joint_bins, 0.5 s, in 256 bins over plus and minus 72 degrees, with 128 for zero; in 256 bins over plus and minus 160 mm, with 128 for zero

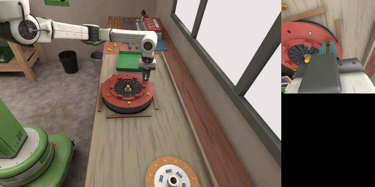R joints -67 67 82 81 -66 -94 -106, 816 203 118, 0 0 -100, 100 7 0, 13. Torso joints 546. Base. Camera 750 -564 696, 4 73 -68, 100 0 6

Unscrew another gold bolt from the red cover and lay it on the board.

128 131 125 129 125 124 129 22 128 128 128 128
